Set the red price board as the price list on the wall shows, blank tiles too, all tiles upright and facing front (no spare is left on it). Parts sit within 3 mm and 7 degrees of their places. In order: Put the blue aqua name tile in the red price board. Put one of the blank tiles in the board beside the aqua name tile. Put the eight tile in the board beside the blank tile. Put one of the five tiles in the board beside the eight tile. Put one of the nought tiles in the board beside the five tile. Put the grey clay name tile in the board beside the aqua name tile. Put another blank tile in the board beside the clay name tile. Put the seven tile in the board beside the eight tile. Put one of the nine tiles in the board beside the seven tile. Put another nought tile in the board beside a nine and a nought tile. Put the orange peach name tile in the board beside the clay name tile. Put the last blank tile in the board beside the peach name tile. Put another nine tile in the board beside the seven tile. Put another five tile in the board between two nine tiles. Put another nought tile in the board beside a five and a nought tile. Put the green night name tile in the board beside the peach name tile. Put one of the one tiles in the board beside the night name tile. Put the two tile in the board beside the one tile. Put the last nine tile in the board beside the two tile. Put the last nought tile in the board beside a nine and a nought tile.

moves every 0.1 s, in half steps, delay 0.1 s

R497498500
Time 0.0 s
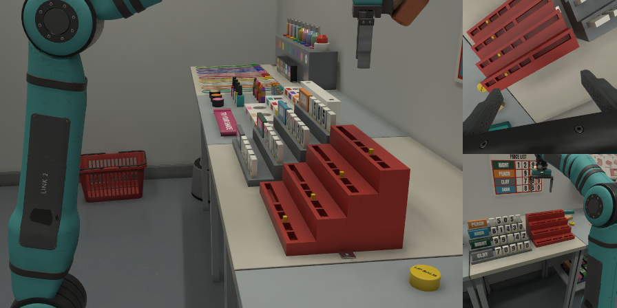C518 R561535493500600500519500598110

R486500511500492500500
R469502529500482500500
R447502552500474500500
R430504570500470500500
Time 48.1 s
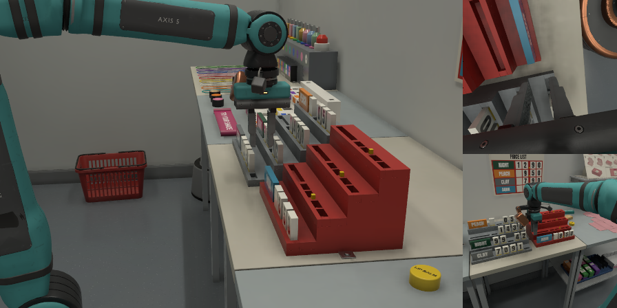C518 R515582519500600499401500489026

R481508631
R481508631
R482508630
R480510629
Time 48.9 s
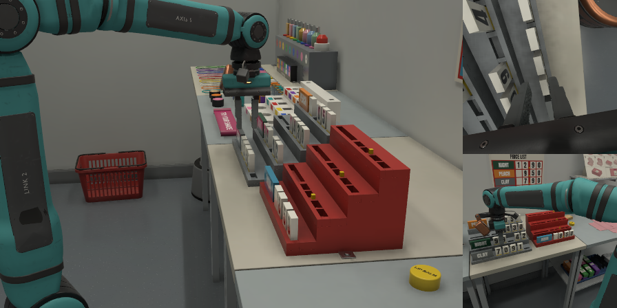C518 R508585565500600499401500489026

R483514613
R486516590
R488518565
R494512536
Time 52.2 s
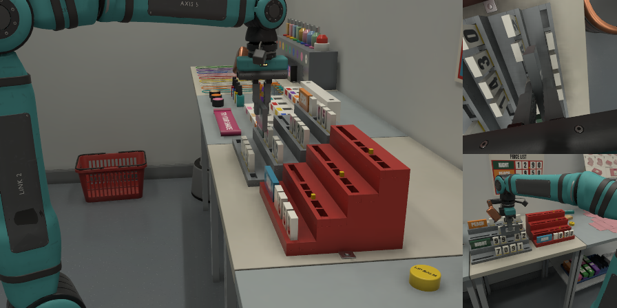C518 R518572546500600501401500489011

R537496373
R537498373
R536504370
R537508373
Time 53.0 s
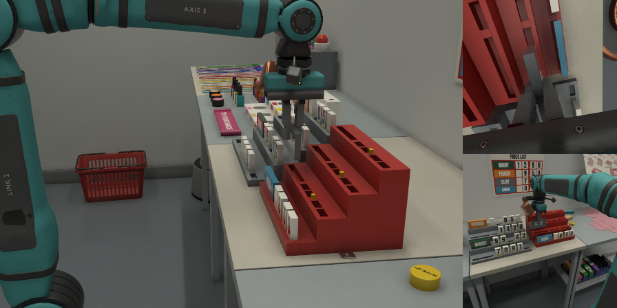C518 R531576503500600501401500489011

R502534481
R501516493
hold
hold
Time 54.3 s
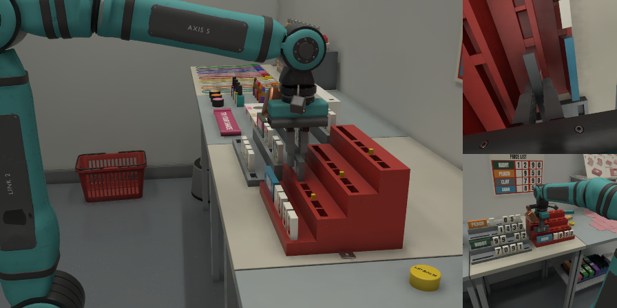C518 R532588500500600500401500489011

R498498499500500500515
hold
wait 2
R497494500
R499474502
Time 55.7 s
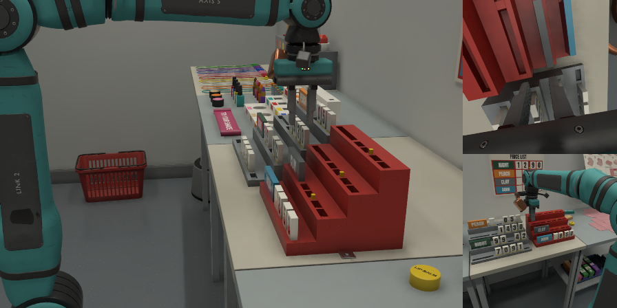C518 R536569516500600500401500489026

R529482619
R529486619
R529488619
R529490619
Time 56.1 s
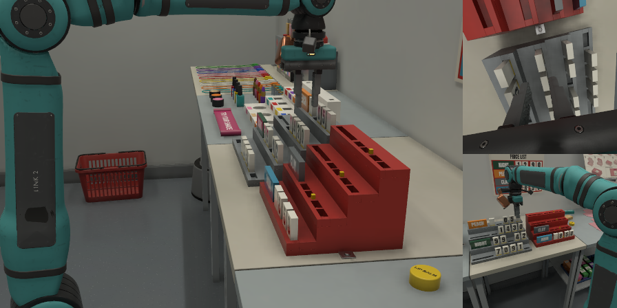C518 R542565538500600499401500489026

R528492618
R527494612
R523498604
R520504583
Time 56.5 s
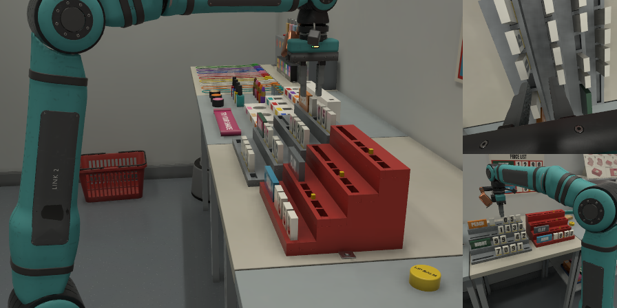C518 R547564559500600499401500489026

R513508560
R508506532
hold
hold
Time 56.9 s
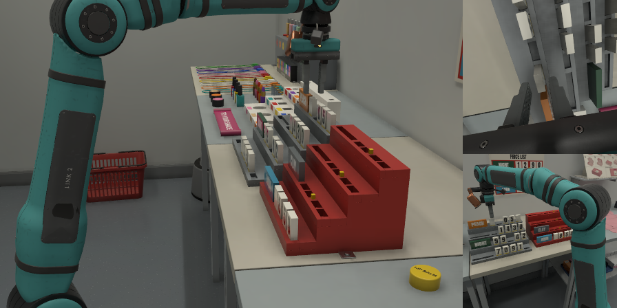C518 R550566572500600499401500489026

hold
hold
hold
R496522499
R496546499
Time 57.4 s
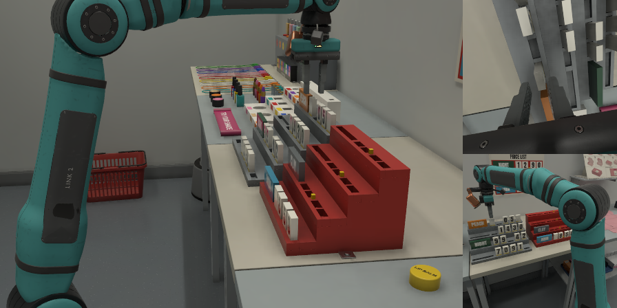C518 R550566572500600500401500489026

R497552497
R497538497
R498516499
hold
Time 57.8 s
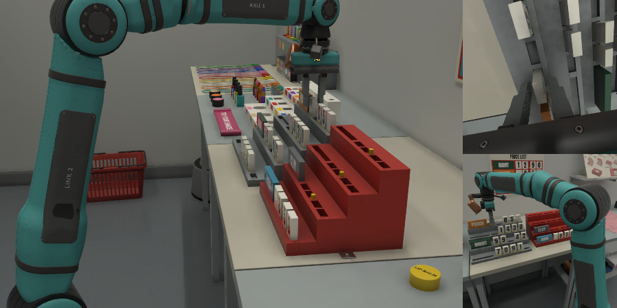C518 R550574572500600500401500489026

R498498499
R497498497500500500474
hold
hold
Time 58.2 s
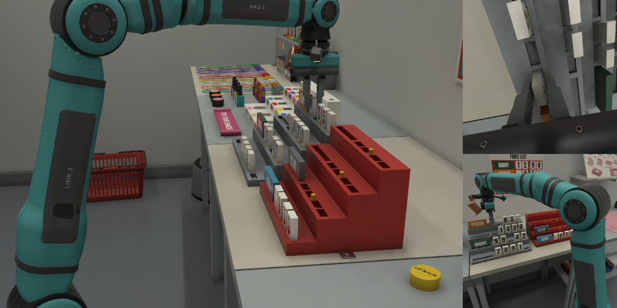C518 R550575572500600500401500489011

hold
R498492499
R498470499
R498444493
R493420471
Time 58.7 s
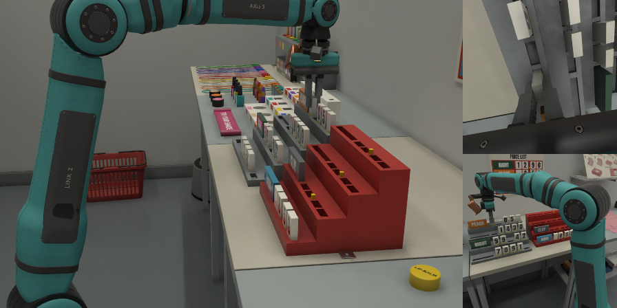C518 R550573572500600500401500489011

R487412443
R481424410
R476444387
R474468373
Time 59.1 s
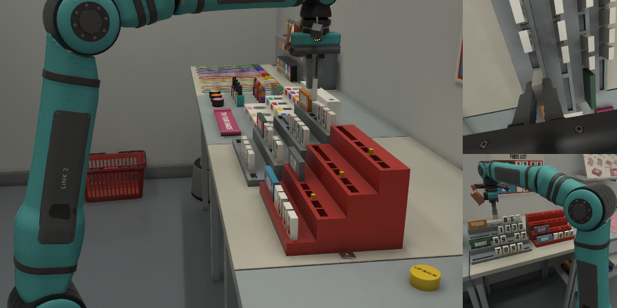C518 R549560564500600500401500489011

R474482368
R473494365
R475502366
R475508366
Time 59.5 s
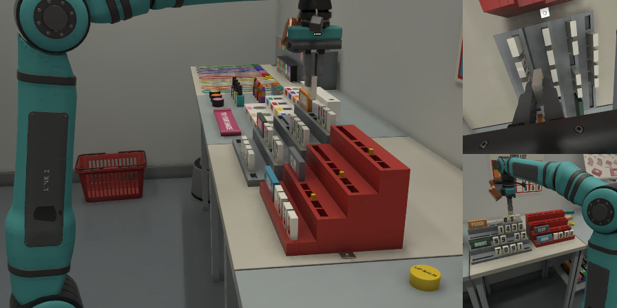C518 R545556541500600500401500489011

R475512366
R473512365
R472514366
R472516366
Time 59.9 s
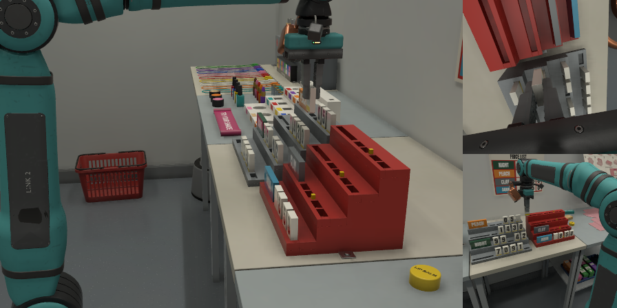C518 R541558517499600500401500489011

R474522368
R476536372
R478550381
R482572408
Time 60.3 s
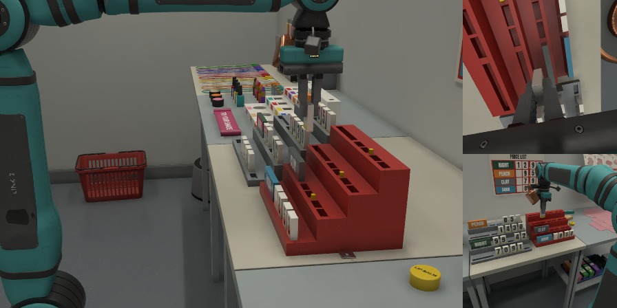C518 R537562494500600501401500489011

R488586436
R492586468
R497568487
R497540497
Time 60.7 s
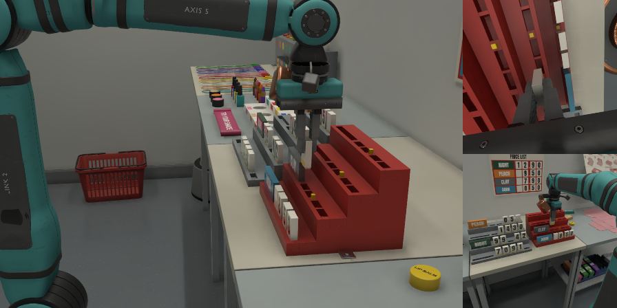C518 R534576481499600500401499489011

hold
hold
hold
hold
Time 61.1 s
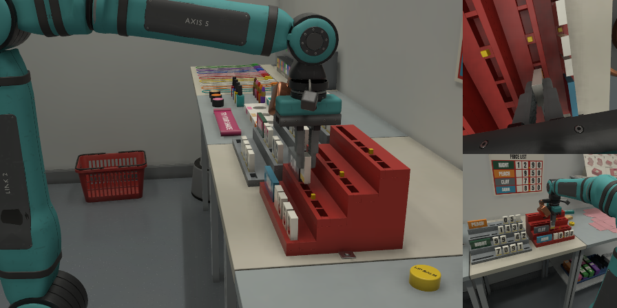C518 R534582480500600500401500489011

R500512500
R498524499
R498532499
R497528500
R498518499
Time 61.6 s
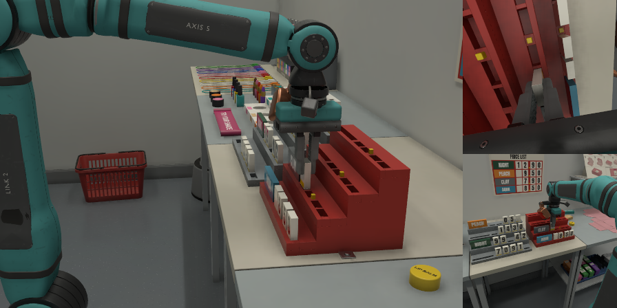C518 R534585480499600500401499489011

hold
hold
hold
R497498500501500498515
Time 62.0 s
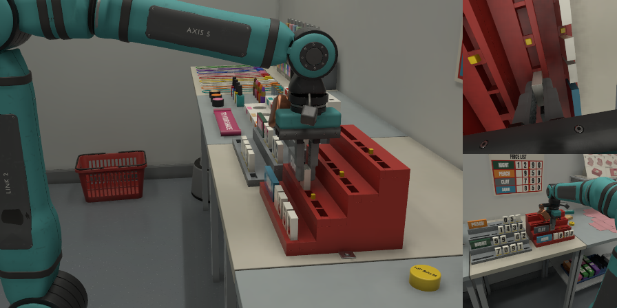C518 R534588480500600500401500489011

hold
hold
hold
R500484500
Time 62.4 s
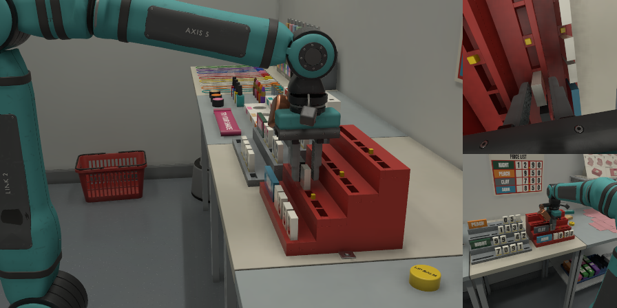C518 R534588480500600500401500489026

R500460500
R494436513
R486426540
R475438572
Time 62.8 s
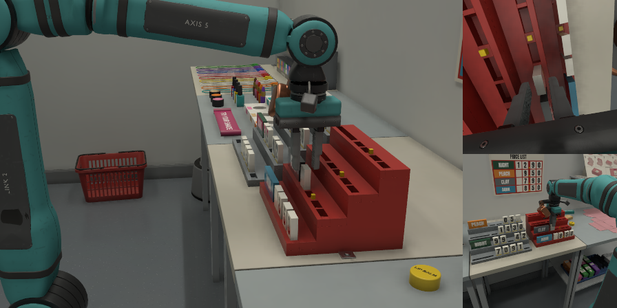C518 R534581482500600500401500489026

R466464602
R461490618
R461508623
R460514625
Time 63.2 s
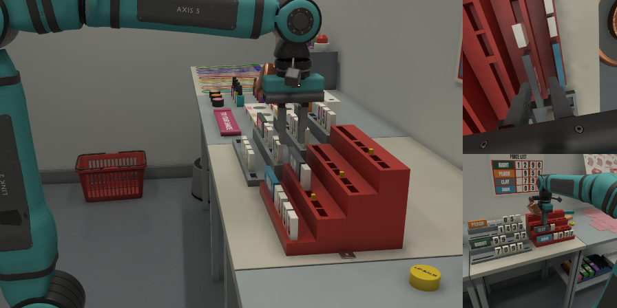C518 R528575499500600500401500489026

R460518625
R460520625
R460522625
R460522625
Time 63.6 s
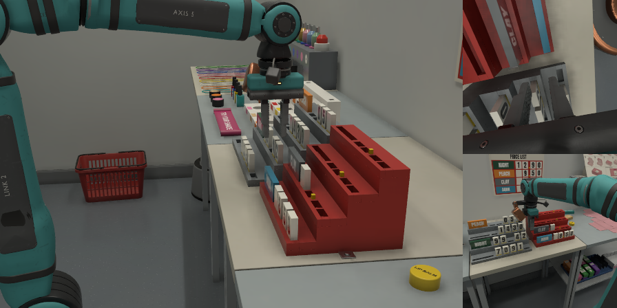C518 R522578521500600499401500489026

R460522625
R459522624
R459524624
R461526621
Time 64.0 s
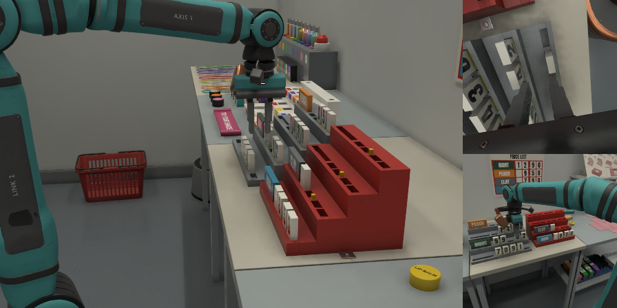C518 R515582543500600499401500489026

R463526615
R469526596
R475526575
R484522549
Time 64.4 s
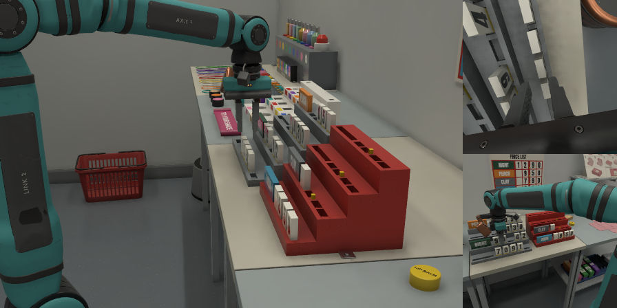C518 R508587563500600499401500489026

hold
hold
hold
R498522499
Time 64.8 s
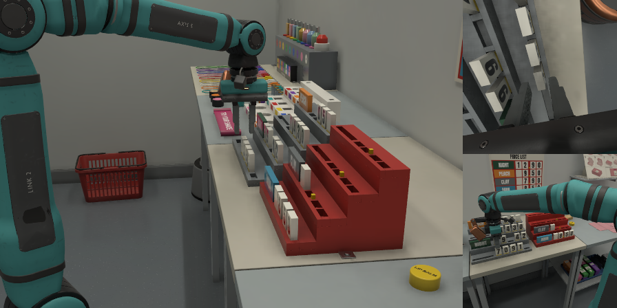C518 R507590567500600500401500489026

R498546499
R498552499
R498538499
R497518497500500500500
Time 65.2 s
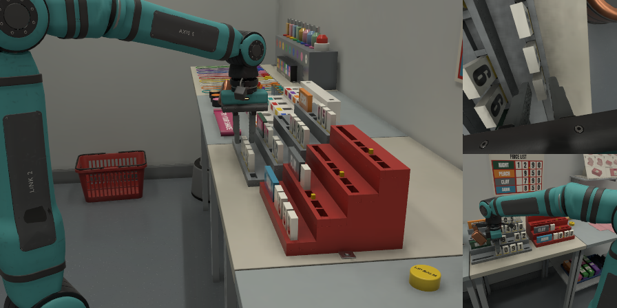C518 R507597567500600500401500489026

hold
R498500499
R498498499500500500474
hold
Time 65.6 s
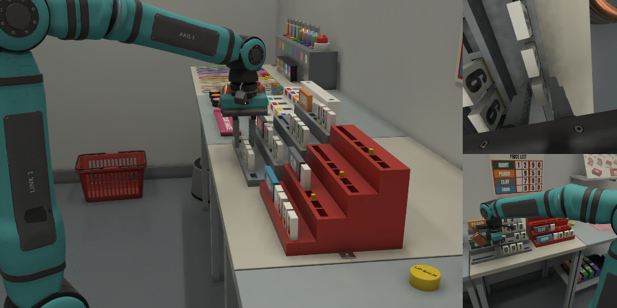C518 R507599567500600500401500489026

hold
hold
R498492499
R498472499
R498446499
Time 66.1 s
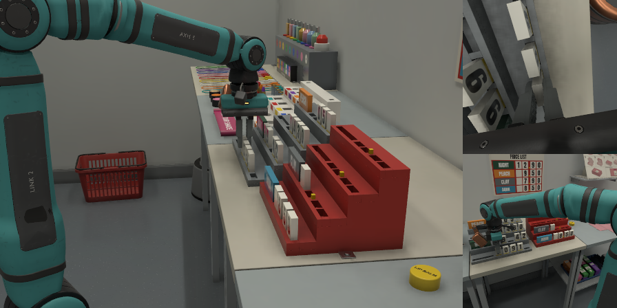C518 R507599567500600500401500489011

R497414497
R500396490
R508396465
R516410433
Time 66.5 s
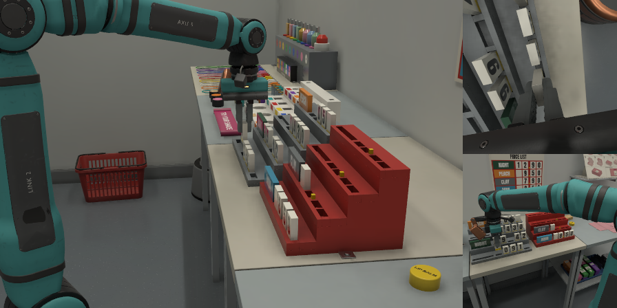C518 R507586567500600500401500489011

R526436402
R529460385
R533476377
R533480377
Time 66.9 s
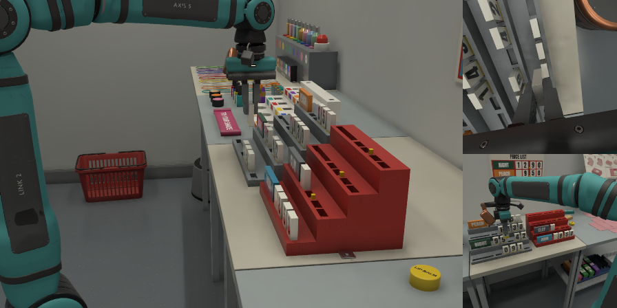C518 R512573552500600501401500489011

R533482377
R534482376
R533482374
R533480374
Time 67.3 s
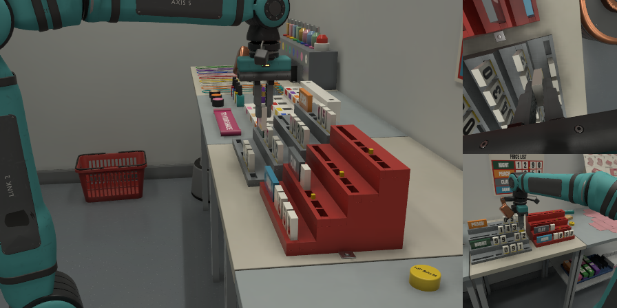C518 R518570531499600501401500489011

R533482374
R534482376
R534482376
R534482376
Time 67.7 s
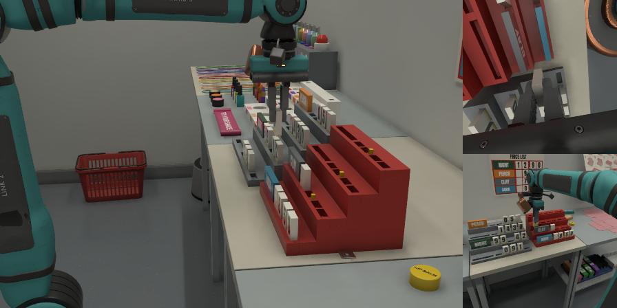C518 R524567509500600501401500489011

R534482376
R534486376
R532502379
R530524388
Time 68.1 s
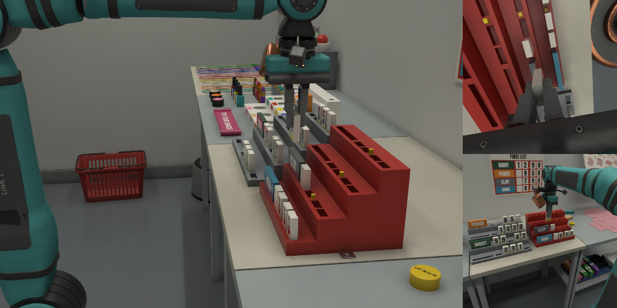C518 R531564487500600501401500489011

R522556422
R511580458
R503584487
R500570497
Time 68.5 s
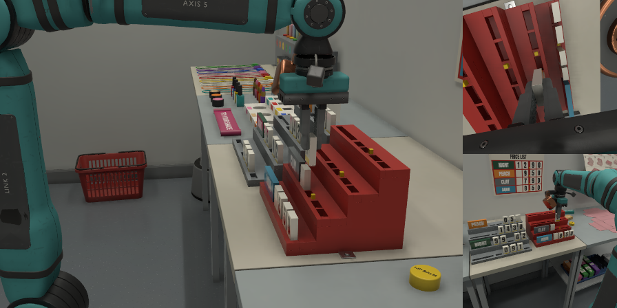C518 R535572472500600501401500489011

R499540502
R497518500
R497502500
hold
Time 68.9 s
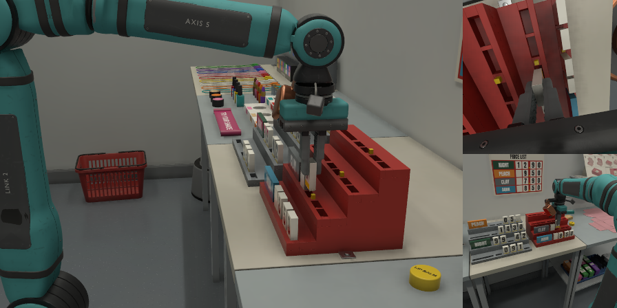C518 R535582472500600500401500489011

hold
R500510500
R498524499
R497532500
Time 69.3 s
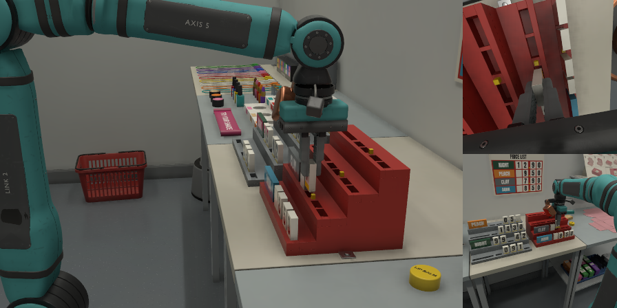C518 R535583471500600500401500489011

R497530500
hold
hold
R498500499
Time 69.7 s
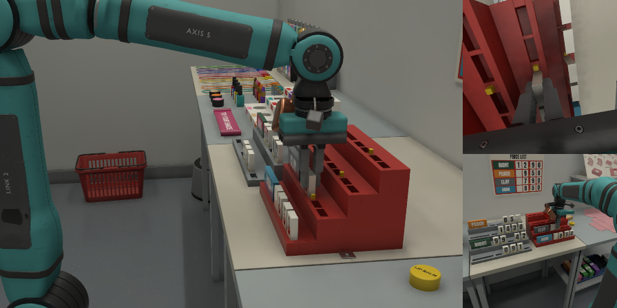C518 R535588471500600500401500489011

hold
hold
R499498502500500500515
hold
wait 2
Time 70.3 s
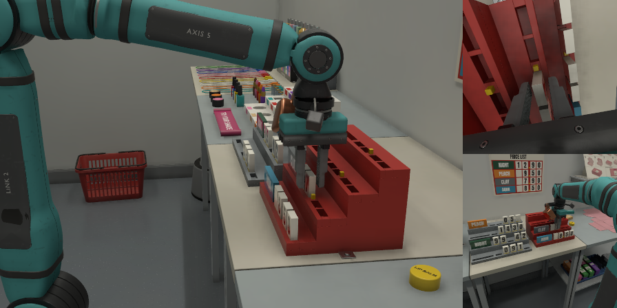C518 R535588472500600500401500489026

R498494499
R498472499
R496446505
R487428528
R479430558
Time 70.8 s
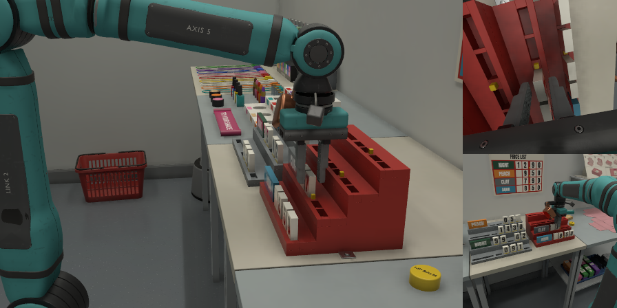C518 R536584472500600500401500489026

R468454590
R462480611
R457504622
R456516624
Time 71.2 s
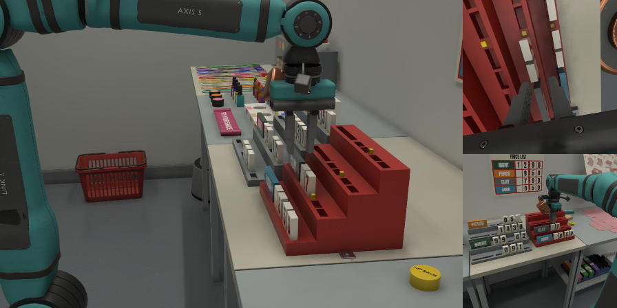C518 R531575485500600500401500489026

R456520624
R456522624
R457524625
R457526625
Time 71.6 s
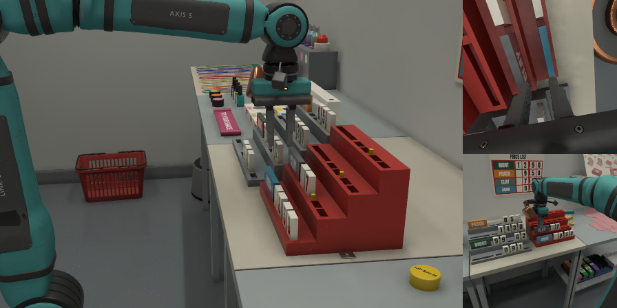C518 R523578507500600499401500489026

R456528624
R457526622
R458528618
R461528608
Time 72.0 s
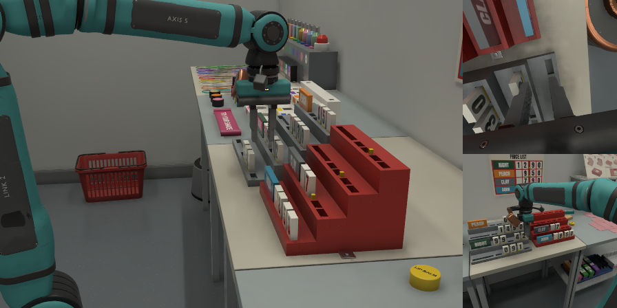C518 R516583529500600499401500489026

R469530586
R478526562
R488518534
hold
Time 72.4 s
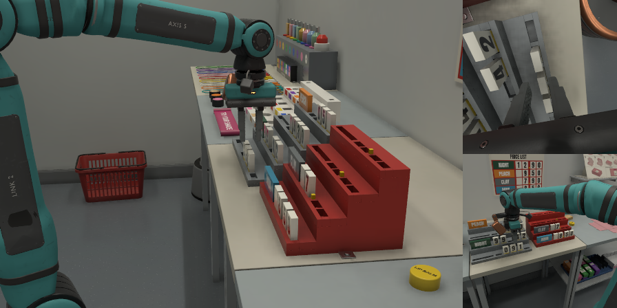C518 R510588545500600499401500489026

R496500502
hold
hold
R498524499
